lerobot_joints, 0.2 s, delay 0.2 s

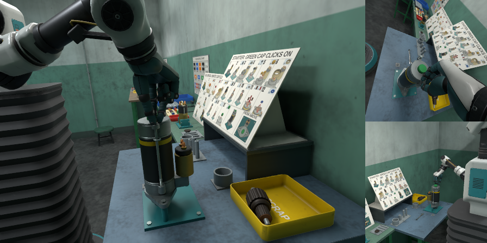R joints 44 47 62 72 -102 -69, 489 -503 253, 0 -1 -100, 51 86 -1, 2, tips 14 38 125, 23 56 125, 6 53 125, -10 40 60, -21 39 55. Torso joints 445. Base. Camera 461 -972 361, 18 95 -25, 98 -20 -7
{"j1.pos": 43.7, "j2.pos": 46.7, "j3.pos": 62.5, "j4.pos": 71.7, "j5.pos": -102.5, "j6.pos": -69.4, "grip.pos": 2, "thumb_x.pos": 14.3, "thumb_y.pos": 38.2, "thumb_z.pos": 124.5, "index_x.pos": 23.5, "index_y.pos": 56.2, "index_z.pos": 125.0, "middle_x.pos": 5.6, "middle_y.pos": 53.2, "middle_z.pos": 124.5, "ring_x.pos": -9.5, "ring_y.pos": 39.9, "ring_z.pos": 60.3, "little_x.pos": -20.8, "little_y.pos": 39.3, "little_z.pos": 54.7, "t1.pos": 444.8, "forward.pos": 0.0, "left.pos": 0.0, "turn_left.pos": 0.0}

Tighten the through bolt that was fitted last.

{"j1.pos": 19.7, "j2.pos": 57.0, "j3.pos": 89.5, "j4.pos": 69.5, "j5.pos": -74.6, "j6.pos": -20.7, "grip.pos": 0, "thumb_x.pos": 16.3, "thumb_y.pos": 49.5, "thumb_z.pos": 120.5, "index_x.pos": 22.5, "index_y.pos": 50.9, "index_z.pos": 123.0, "middle_x.pos": 5.5, "middle_y.pos": 51.1, "middle_z.pos": 123.7, "ring_x.pos": -9.6, "ring_y.pos": 40.4, "ring_z.pos": 57.7, "little_x.pos": -21.0, "little_y.pos": 40.3, "little_z.pos": 51.6, "t1.pos": 444.8, "forward.pos": 0.0, "left.pos": 0.0, "turn_left.pos": 0.0}
